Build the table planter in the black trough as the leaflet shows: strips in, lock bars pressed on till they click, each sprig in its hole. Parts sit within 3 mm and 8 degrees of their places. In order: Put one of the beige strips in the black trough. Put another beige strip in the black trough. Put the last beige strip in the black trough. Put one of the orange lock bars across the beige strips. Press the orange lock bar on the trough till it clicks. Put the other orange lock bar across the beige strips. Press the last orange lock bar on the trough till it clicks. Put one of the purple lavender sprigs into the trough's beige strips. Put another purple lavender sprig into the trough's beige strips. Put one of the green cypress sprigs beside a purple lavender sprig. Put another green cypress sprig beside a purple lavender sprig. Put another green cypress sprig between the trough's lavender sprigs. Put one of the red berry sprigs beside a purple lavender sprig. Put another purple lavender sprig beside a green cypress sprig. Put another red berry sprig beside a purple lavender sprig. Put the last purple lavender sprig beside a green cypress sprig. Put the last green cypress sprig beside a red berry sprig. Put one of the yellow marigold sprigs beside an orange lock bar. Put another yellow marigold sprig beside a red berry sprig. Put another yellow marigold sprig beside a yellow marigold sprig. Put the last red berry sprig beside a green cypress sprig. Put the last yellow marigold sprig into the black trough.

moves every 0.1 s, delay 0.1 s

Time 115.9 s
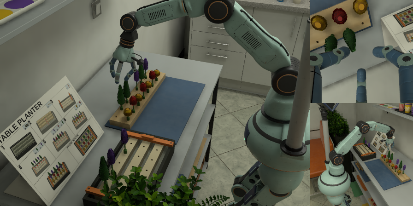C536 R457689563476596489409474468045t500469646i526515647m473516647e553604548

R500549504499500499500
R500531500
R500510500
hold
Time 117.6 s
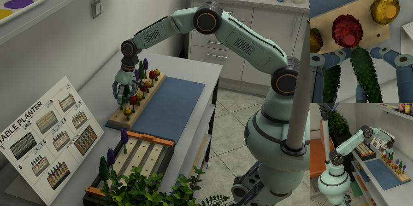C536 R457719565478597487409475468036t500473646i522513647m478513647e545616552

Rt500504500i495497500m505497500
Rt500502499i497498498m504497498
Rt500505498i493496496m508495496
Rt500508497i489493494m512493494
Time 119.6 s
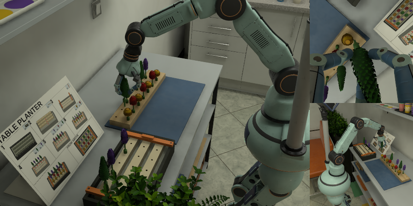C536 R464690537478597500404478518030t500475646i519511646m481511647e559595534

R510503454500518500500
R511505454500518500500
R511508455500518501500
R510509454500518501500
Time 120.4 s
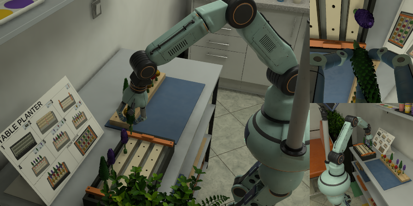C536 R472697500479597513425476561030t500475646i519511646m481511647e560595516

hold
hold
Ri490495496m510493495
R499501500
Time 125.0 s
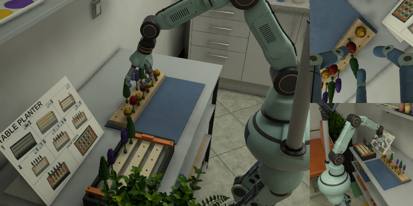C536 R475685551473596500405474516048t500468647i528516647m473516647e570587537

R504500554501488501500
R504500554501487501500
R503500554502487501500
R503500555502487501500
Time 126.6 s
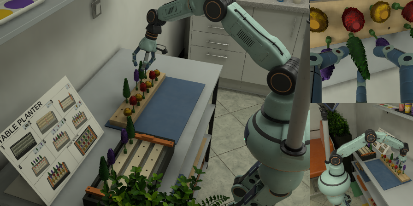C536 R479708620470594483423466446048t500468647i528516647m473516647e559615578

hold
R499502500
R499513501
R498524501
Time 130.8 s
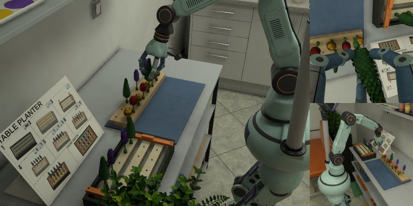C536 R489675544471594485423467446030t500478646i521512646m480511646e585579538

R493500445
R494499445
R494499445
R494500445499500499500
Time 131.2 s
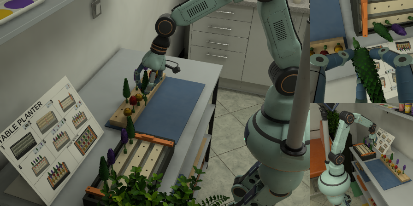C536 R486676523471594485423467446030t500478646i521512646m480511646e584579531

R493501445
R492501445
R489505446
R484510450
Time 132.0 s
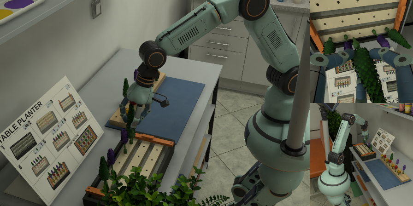C536 R475682479473595484422469446030t500478646i521512646m480511646e566590515

R475538493500500501500
R487533498
R496519500
R499507501
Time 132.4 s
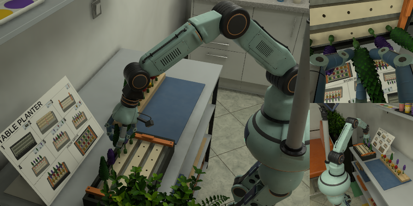C536 R463699473473595485422469446030t500478646i520512646m480511646e554602510

hold
hold
R502503500500500499500
R504506500i490493496m511495496
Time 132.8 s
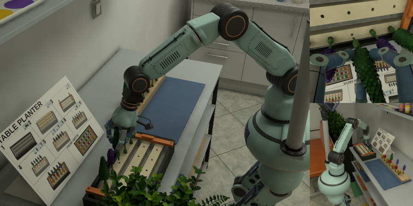C536 R462702474472595484422468446030t500478646i520512646m480511646e554603510

R502507501499500499500
R499506501
R497506501
R497505500
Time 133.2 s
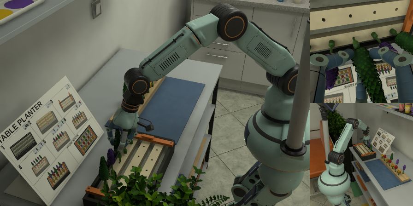C536 R463705474473595484422469446030t500478646i521511646m481511646e553604510

R498504500
R499504500
hold
R500501500
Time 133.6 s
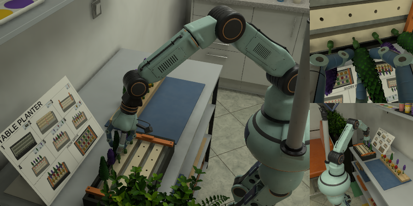C536 R462707474473595484422469446030t500478646i521511646m481511646e552605510

hold
hold
R500506500
R501511500
R500513500i489495495
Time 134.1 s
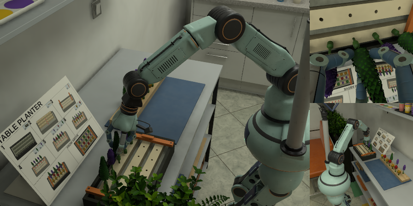C536 R462707474473595484422469446030t500478646i521511646m481511646e551606510

R500512500t500507498i492496497m508496497
R500507500t500502499i497499499m503498499
Rt500499500i501500500m499500500
Rt500496500i503501500m497501500
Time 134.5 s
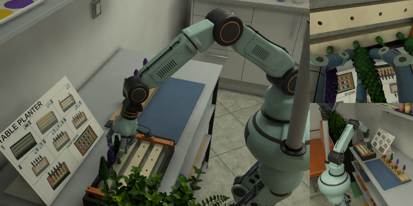C536 R462712474473595484422469446030t500478646i521512646m480512647e550607509

R500502500t500495500i505502500m496502500
Rt500492500i507504500m493504500
Rt500495500i504502500m495503500
Ri501501500
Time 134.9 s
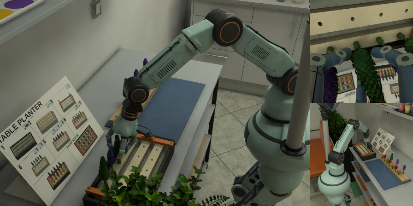C536 R462713474473595484422469446038t500473647i524513646m477513647e550607509

hold
hold
R505483503
R512465508m501500500
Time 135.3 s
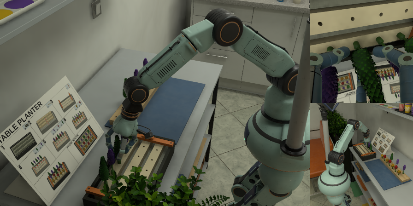C536 R463712474474595484422469446046t500469647i527515646m473515647e550607509

R518458517500503500500t500504499i496498499m505497498
R520460524500507499500t500501500i500501500m501500500
R521463530500510499500t500503499i496498499m504497499
R522466534500511499500t500499501i501501501m499501501
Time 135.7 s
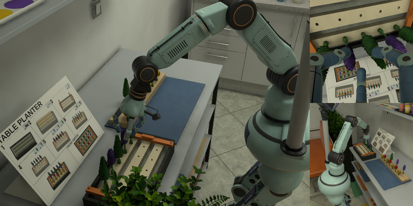C536 R470694482472595485418469452041t500471646i525515646m476514646e560596514

R521470540500512499500t500503499i496498499m503498499
R519476544500512499500t500499501i501500501m499501501
R516484548499512499500
R513491552499512499500m498501501
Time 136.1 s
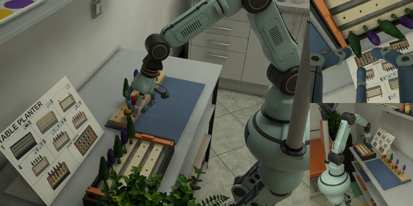C536 R479682500470595489411468467039t500472646i524514646m476514646e573585522

R510496553500512499500
R509499553500512499500
R509501553500512499500
R508502553500512500500
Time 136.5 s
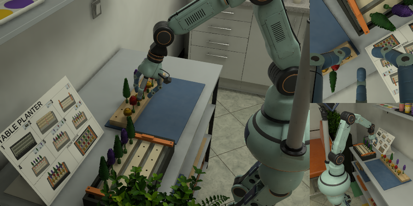C536 R483681523469595493406469484042t500471647i525514647m475514647e580581530

R507505553500511500500
R506508553500512500500
R503514551500512500500
R500519550500512501500
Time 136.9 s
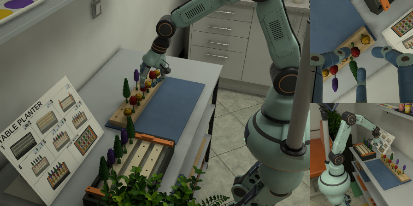C536 R486683547469595498405469501042t500471647i525514647m475514647e582580536

R498524548499512501500
R497527546499511501500
R496529545500511501500
R495529545500512501500
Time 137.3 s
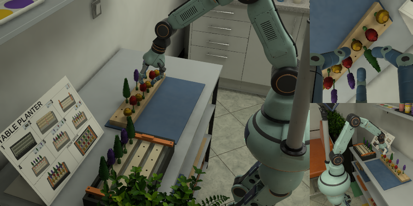C536 R485694568467595501407468518042t500471647i525514647m475514647e576584543

R495529545500512501500
R496527542500510501500
R498517526500506501500
R499506509
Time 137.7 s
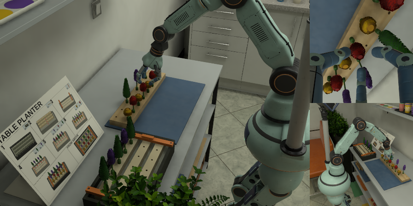C536 R484705585467594505411467532042t500471647i525514647m475514647e567592553

hold
hold
R499511500500501500500
R497523501
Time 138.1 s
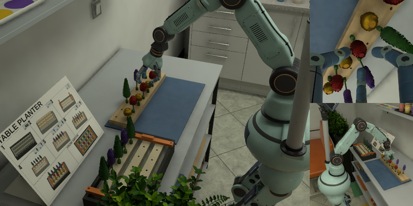C536 R483707587466594506412466533042t500471647i525514647m475514647e567593554

R496527501
R496522501500500501500
R497513500
hold
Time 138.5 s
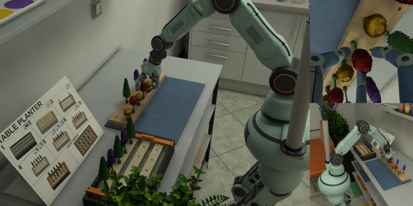C536 R482717587466594506412466534042t500471647i525514647m475514647e562598556

R500500500
Rt500506500i495498500m505497500
hold
Rt500506500i495497500m505497500
Rt500506500i495497500m505497500
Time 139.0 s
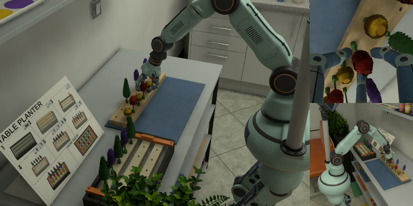C536 R482718587466594506412466534035t500475647i522513647m478513647e561599556

Rt500506500i495497500m505497500
Rt500502499i497498499m503498499
Rt500505497i493496496m507496496
Rt500508496i489493494m511493494
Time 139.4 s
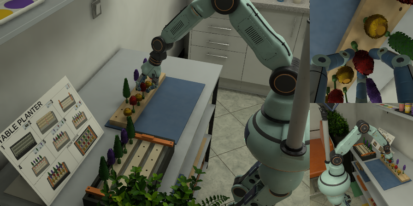C536 R482718587466594506412466534029t500478648i520512648m480512648e561599556

Rt500510496m512493494
Rt500509496
Rm511494495
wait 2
R500487500
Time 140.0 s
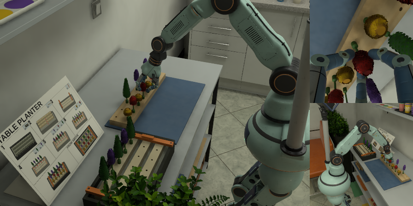C536 R482718587466594506412466534027t500479646i519511646m481511647e561599556

R501474498
R505471485501501500500
R510475471
R513480459500501500500
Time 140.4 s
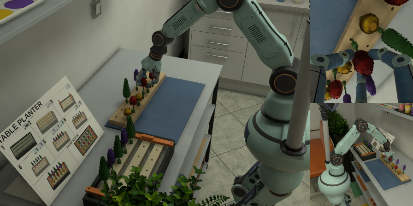C536 R483709585466594507413466534027t500479646i519511646m481511647e565594553

R515484453499502499500
R516485451499502499500
R516486451500502499500
R516486450500502499500
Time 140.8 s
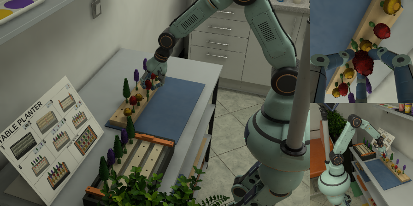C536 R488702568466594508413466536027t500479646i519511646m481511647e574585543

R514487450499502500500
R511489448499502500500
R508491448499502499500
R504494447499502499500
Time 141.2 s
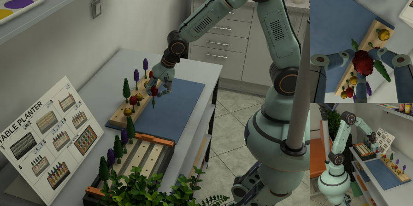C536 R494696546466594509414466539027t500479646i519511646m481511647e583580534

R500496446
R496498446499502500500
R493500446
R489501447499502500500
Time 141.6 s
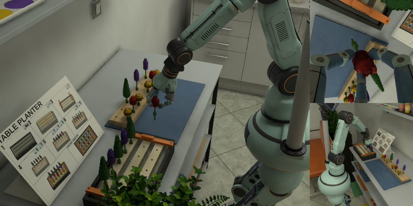C536 R495693520467594510415467542027t500479646i519511646m481511647e583579527

R486500447499502500500
R483500449
R481500450499502500500
R478500450
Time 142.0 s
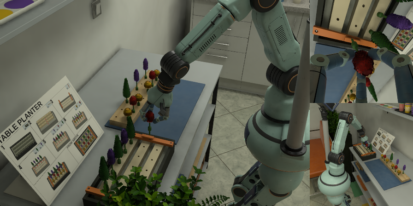C536 R491693500468594510416467544027t500479646i519511646m481511647e576584518

R477500451500502500500
R476500452500502500500
R476500451
R477500452499501500500
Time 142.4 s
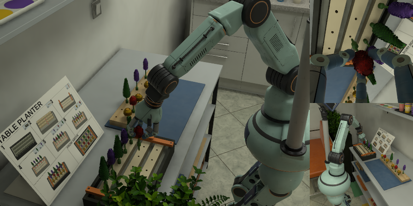C536 R481694478469594512418467547027t500479646i519511646m481511646e566592506

R478502454499502500500
R484512467
R490521482
R496516493
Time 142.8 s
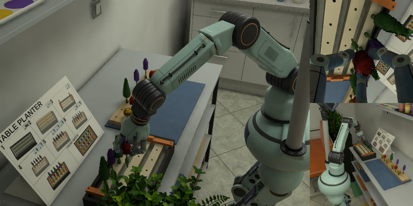C536 R471696457470595512419468549027t500479646i519511646m481511646e558605494

hold
hold
hold
R502505499
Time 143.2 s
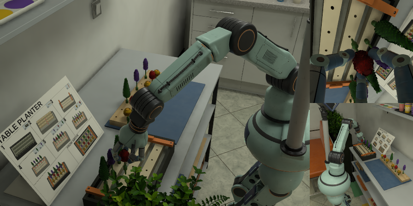C536 R470700455470595512419468549027t500479646i519511646m481511646e556607493

R503510498
R502510500499500500500
R500507502
R499505503
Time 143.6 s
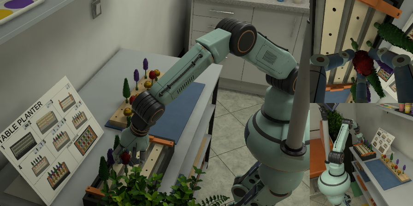C536 R471703454470595511419468549027t500479646i519511646m481511646e556608493

R500505503
R500505501
R500504500
R500503500
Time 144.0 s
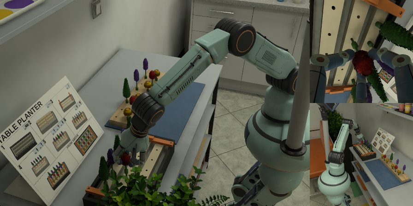C536 R471705456470595511419468549027t500479646i519511646m481511646e556608493

hold
hold
hold
R500505500
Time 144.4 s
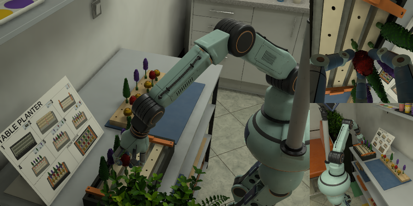C536 R471706456470595511419468549027t500479646i519511646m481511647e555608493

R500511500
R500513500
R499512500t500506498i492496497m509495496
R499507500t500502499i497499499m503498499
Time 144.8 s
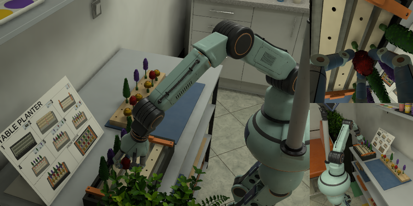C536 R471710456470595511419469549027t500479646i519511646m481511647e555610492

Rt500499500i501500500m499501500
R500502500t500497500i503501500m497501500
Rt500495500i504502500m496502500
hold
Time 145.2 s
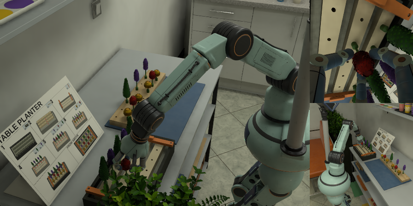C536 R471712456470595511419468549032t500476646i521512647m479512647e554611492

Rt500497500m497502500
hold
Rt500499500i501501500
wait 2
R504481499
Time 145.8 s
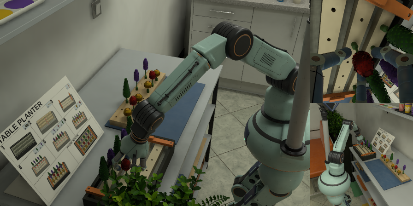C536 R471712456470595511419468549039t500472646i524514647m476514647e554611492

R508463502
R513461516t500504499i495497498m505497498
R516469533t500503500i497498500m503498500
R516476543t500503499i496498499m504498499
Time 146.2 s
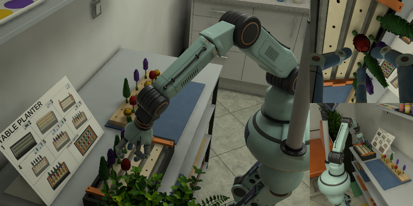C536 R474700458469595510419468549038t500473646i524514646m476514646e559603496

R516481548t500499501i501501501m499501501
R514485552500501498500t500500501i501500501m499500501
R511489554t500500501
R507494554
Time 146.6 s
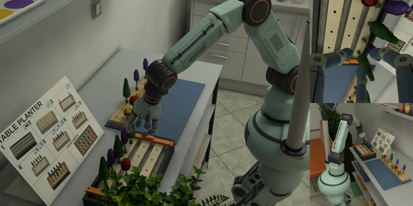C536 R481690481470595510419469550034t500475647i522513647m478513647e568590508

R504497555501500499500
R502498556501500498500
R501499556
R500500555
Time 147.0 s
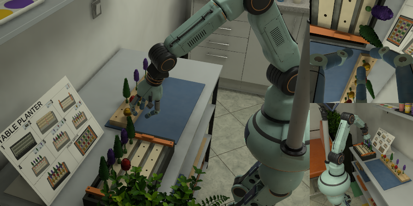C536 R483689506471595510418470549034t500475647i522512647m478512647e573585519

R500500554
R500500556500500499500
R500500555
R500501555
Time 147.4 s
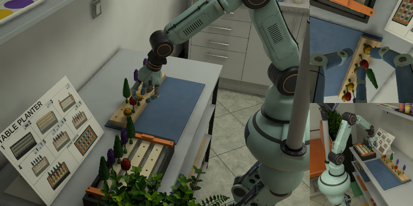C536 R483689527472596510418471549034t500475647i522512647m478512647e575583528

R499502555501500499500
R497503555
R495505555
R493506555500501499500
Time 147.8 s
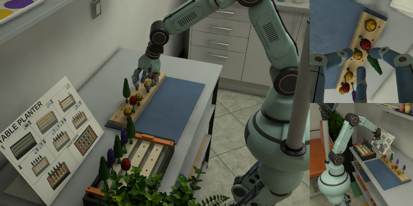C536 R482690551473596509417472549034t500475647i522512647m478512647e574584536

R492508554
R491509553
R490509554501500500500
R490509554
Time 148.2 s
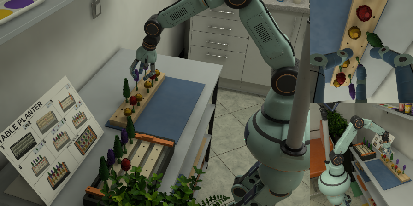C536 R478693578474596509418473550034t500475647i522512647m478512647e568590546

R491509554501500499500
R491509554
R491509550
R494506531
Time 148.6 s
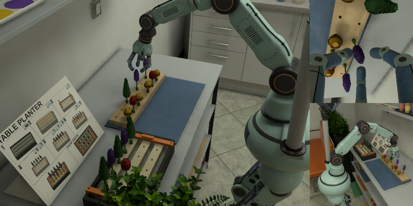C536 R475697599476597509417474550034t500475647i522512647m478512647e561599558

hold
R500499500
R500499499500500500500
R500500500
